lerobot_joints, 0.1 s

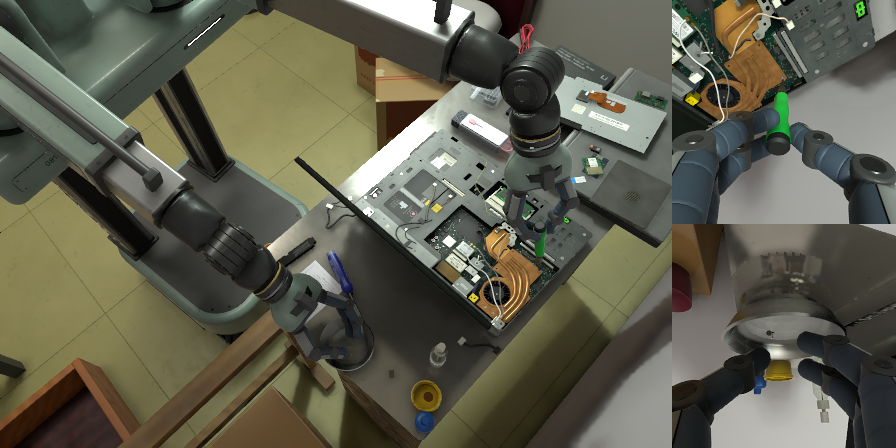R joints -3 69 73 9 -24 -103, 681 -124 37, 70 10 -71, -15 99 -1, 20, tips 0 -19 146, 12 18 147, -12 18 147. L joints 4 88 273 11 -65 -141, 836 177 136, 39 -15 -91, 66 73 16, 6, tips 0 11 145, 12 -11 146, -12 -13 146. Torso joints 636. Camera 864 -259 828, -36 32 -87, 78 62 -10
{"right_j1.pos": -2.7, "right_j2.pos": 69.0, "right_j3.pos": 73.2, "right_j4.pos": 9.2, "right_j5.pos": -24.2, "right_j6.pos": -102.7, "right_grip.pos": 16, "right_thumb_x.pos": 0.0, "right_thumb_y.pos": -19.0, "right_thumb_z.pos": 145.7, "right_index_x.pos": 11.5, "right_index_y.pos": 17.8, "right_index_z.pos": 146.7, "right_middle_x.pos": -11.5, "right_middle_y.pos": 18.0, "right_middle_z.pos": 146.9, "left_j1.pos": 3.7, "left_j2.pos": 87.7, "left_j3.pos": 273.5, "left_j4.pos": 11.3, "left_j5.pos": -65.4, "left_j6.pos": -140.5, "left_grip.pos": 5, "left_thumb_x.pos": 0.0, "left_thumb_y.pos": 11.2, "left_thumb_z.pos": 145.4, "left_index_x.pos": 11.5, "left_index_y.pos": -11.2, "left_index_z.pos": 146.2, "left_middle_x.pos": -11.5, "left_middle_y.pos": -13.5, "left_middle_z.pos": 146.2, "t1.pos": 636.2}

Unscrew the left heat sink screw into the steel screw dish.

{"right_j1.pos": -2.7, "right_j2.pos": 69.0, "right_j3.pos": 73.6, "right_j4.pos": 9.2, "right_j5.pos": -24.3, "right_j6.pos": -102.7, "right_grip.pos": 16, "right_thumb_x.pos": 0.0, "right_thumb_y.pos": -19.1, "right_thumb_z.pos": 145.7, "right_index_x.pos": 11.5, "right_index_y.pos": 17.7, "right_index_z.pos": 146.7, "right_middle_x.pos": -11.5, "right_middle_y.pos": 17.6, "right_middle_z.pos": 146.9, "left_j1.pos": 1.7, "left_j2.pos": 87.1, "left_j3.pos": 262.4, "left_j4.pos": 4.6, "left_j5.pos": -61.5, "left_j6.pos": -103.8, "left_grip.pos": 0, "left_thumb_x.pos": 0.0, "left_thumb_y.pos": -4.0, "left_thumb_z.pos": 138.4, "left_index_x.pos": 11.5, "left_index_y.pos": -1.8, "left_index_z.pos": 142.7, "left_middle_x.pos": -11.5, "left_middle_y.pos": -0.3, "left_middle_z.pos": 141.2, "t1.pos": 635.9}
